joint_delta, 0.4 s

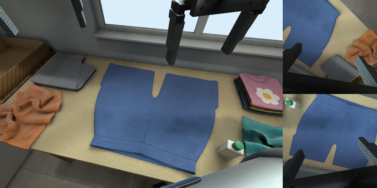R joints 135 53 -99 126 -52 97 -107, 288 -182 381, 0 0 -100, 0 100 0, 110. L joints 129 26 -99 93 -55 97 -113, 395 82 417, 0 0 -100, 0 100 0, 110. Torso joints 456. Base. Head -15 52. Camera 112 -20 522, 60 -16 -79, -26 -97 0

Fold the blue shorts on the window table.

R497500502501499500501500 L498500502501499500501500 T457 B500500500 E500501
